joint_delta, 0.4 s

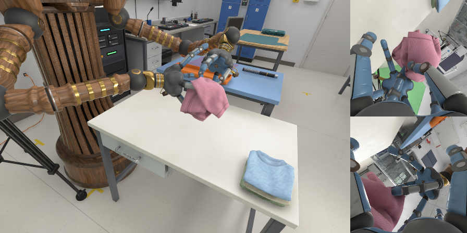R joints 42 74 -97 115 -5 -23 68, 762 104 930, 63 78 -8, -9 17 98, 195, tips 0 -141 158, 125 0 171, 0 140 161, -110 0 179. L joints 41 67 -62 86 104 -76 -137, 789 81 925, 8 -82 -57, 100 10 0, 0, tips 0 9 180, 115 0 177, 0 -11 182, -116 0 177. Torso joints 114. Base. Camera 1063 -553 1231, -45 69 -57, 81 58 6

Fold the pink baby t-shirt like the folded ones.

R510512495492509550501500t500499500i500500500m500500500r500500500 L495514515484515480493499t500471479i501500500m499543466r500500500 B500500500
